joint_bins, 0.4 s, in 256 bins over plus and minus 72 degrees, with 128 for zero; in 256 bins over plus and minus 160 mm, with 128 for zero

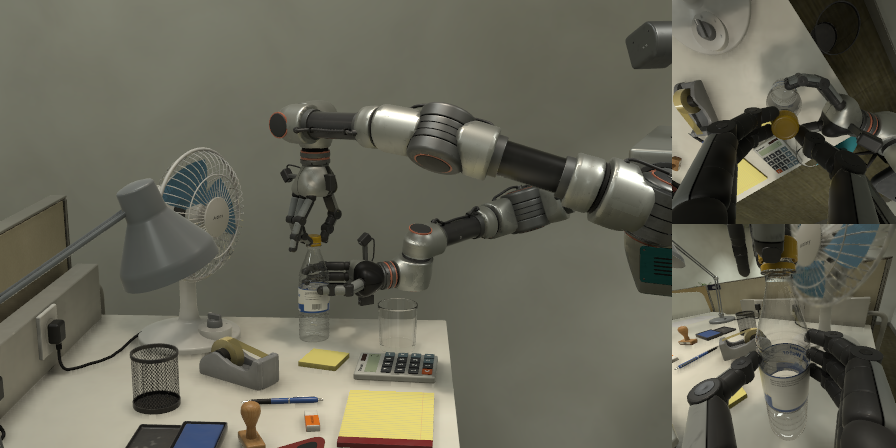R joints 69 3 -85 71 145 15 14, 727 217 112, 60 80 0, 80 -60 1, 50, tips 0 -34 144, 23 34 146, 0 33 146, -23 33 146. L joints 111 18 -126 40 -56 88 -98, 723 224 217, 0 1 -100, -40 -92 -1, 21, tips 0 20 144, 23 -14 146, 0 -18 146, -23 -77 146. Torso joints 568. Base. Camera -126 1886 670, 42 -88 -22, -90 -43 -1

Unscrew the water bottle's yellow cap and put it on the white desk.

128 128 128 128 128 128 128 72 128 128 128 128 128 128 128 128 128 128 128 128 128 127 130 128 127 128 203 11 128 123 124 128 133 125 128 132 125 128 128 128 128 128 128 128
